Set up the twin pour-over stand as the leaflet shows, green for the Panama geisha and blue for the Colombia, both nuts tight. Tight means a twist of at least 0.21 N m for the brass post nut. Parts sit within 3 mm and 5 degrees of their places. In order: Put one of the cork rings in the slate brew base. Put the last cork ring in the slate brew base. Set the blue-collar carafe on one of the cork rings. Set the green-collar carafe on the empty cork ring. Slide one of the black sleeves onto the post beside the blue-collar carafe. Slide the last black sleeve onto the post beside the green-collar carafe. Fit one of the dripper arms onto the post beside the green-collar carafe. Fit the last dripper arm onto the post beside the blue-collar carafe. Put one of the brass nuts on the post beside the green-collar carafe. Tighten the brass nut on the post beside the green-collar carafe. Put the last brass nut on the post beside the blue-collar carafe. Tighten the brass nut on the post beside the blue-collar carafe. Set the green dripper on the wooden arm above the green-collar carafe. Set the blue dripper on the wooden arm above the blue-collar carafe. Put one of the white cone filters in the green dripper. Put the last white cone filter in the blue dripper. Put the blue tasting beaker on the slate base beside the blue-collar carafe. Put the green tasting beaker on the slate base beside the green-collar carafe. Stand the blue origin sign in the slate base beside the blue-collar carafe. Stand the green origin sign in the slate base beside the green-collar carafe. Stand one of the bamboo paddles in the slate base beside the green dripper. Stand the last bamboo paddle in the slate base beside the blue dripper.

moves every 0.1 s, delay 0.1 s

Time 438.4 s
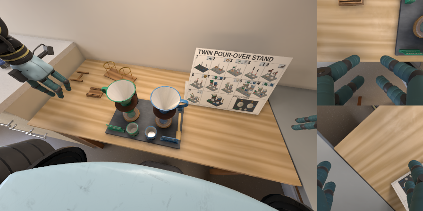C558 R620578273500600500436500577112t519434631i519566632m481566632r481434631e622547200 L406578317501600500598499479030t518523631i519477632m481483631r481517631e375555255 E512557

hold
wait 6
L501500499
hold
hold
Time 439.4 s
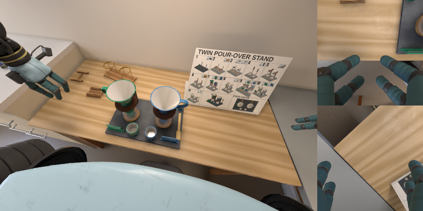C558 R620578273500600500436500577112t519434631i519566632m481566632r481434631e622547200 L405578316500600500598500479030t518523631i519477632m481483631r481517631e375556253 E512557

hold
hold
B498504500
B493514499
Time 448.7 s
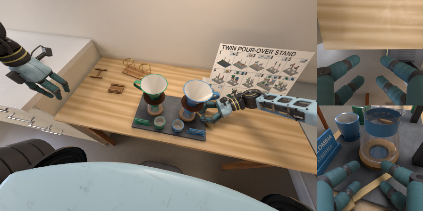C558 R557627318416554492490500600031t519477631i519523631m481523631r481477631e616551263 L405579316500600500598500479030t518523631i519477632m481483631r481517631e375556253 E512557

hold
hold
R500500499500508500500
R500498499500514500500
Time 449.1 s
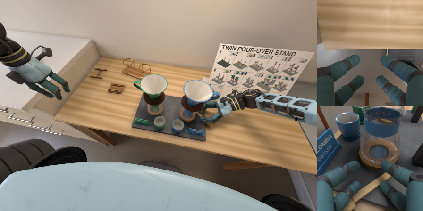C558 R557627318416554492490500599031t519477631i519523631m481523631r481477631e616551263 L405579316500600500598500479030t518523631i519477632m481483631r481517631e375556253 E512557

R501494499500514500500
R501489499500510501500
R502487498500511502500r500499500
R503487497500516503500
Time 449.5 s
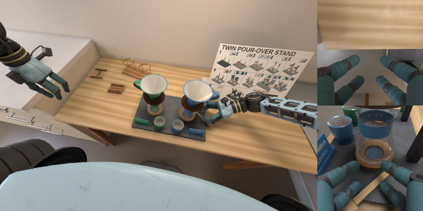C558 R557625319416554504505500600031t519477631i519523631m481523631r481477631e620550257 L405579316500600500598500479030t518523631i519477632m481483631r481517631e375556253 E512557

R504489495500521504500
R505489493501523505500
R505490493501524505500
R504490493502524505500
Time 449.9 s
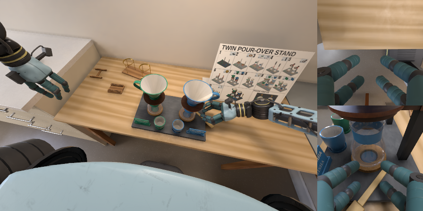C558 R558622318416551521524500597031t519477631i519523631m481523631r481477631e623549249 L405579316500600500598500479030t518523631i519477632m481483631r481517631e375556253 E512557

R504490493502524504500
R504491493502524504500
R504492493502524504500
R504493493503524504500
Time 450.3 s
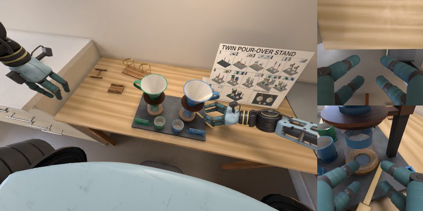C558 R559619317423547543549500587031t519477631i519523631m481523631r481477631e627550237 L405579316500600500598500479030t518523631i519477632m481483631r481517631e375556253 E512557

R503495494503524504500
R504497494504524504500
R504498494503522504500
R504501493502517502500
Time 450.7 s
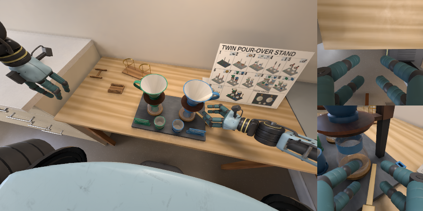C558 R560617316436540566572500570031t519477631i519523631m481523631r481477631e627554224 L405579316500600500598500479030t518523631i519477632m481483631r481517631e375556253 E512557

R503502493501512501500
R502502495500507500500
hold
R501500499
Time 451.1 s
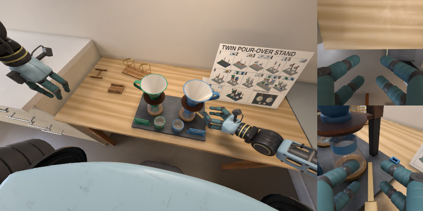C558 R561618315443540572578500562031t519477631i519523631m481523631r481477631e627554221 L405579316500600500598500479030t518523631i519477632m481483631r481517631e375556254 E512557

Re499501498
Re499502498
Re499502498
Re499502498
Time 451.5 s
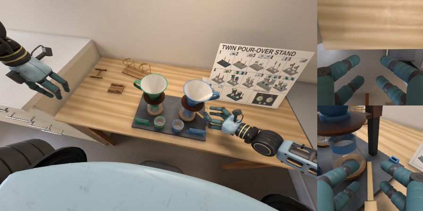C558 R561618315443540572579500562031t519477631i519523631m481523631r481477631e627554221 L405578316500600500598500479030t518523631i519477632m481483631r481517631e375556254 E512557

Re499502498
Re499502498
Re498507494
Re498508493
